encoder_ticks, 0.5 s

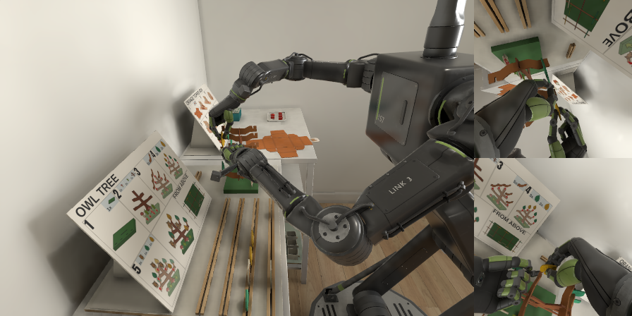R joints 91 49 -86 107 -123 75 -115, 551 -199 219, 4 1 -100, 100 -6 4, 0, tips 16 38 123, 23 53 125, 7 51 125, -10 43 56, -22 42 51. L joints 53 13 -67 85 79 -22 166, 543 -176 206, 43 -81 41, 4 47 88, 0, tips 33 -78 95, 29 -110 121, 5 -40 64, -10 -37 58, -22 -37 55. Torso joints 445. Base. Camera 451 655 554, 6 -89 -44, -100 -3 -7
3086,2604,1068,3261,653,2906,734,0,16,38,123,23,53,125,7,51,125,-10,43,56,-22,42,51,2647,2200,1287,3013,2948,1803,3942,0,33,-78,95,29,-110,121,5,-40,64,-10,-37,58,-22,-37,55,445,0,0,2048

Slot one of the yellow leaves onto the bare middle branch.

3078,2605,1066,3259,653,2899,735,0,16,50,119,22,48,123,5,45,122,-10,43,56,-21,42,51,2646,2200,1287,3013,2948,1803,3942,0,33,-79,95,29,-109,121,5,-40,64,-10,-38,59,-22,-38,55,445,0,0,2048
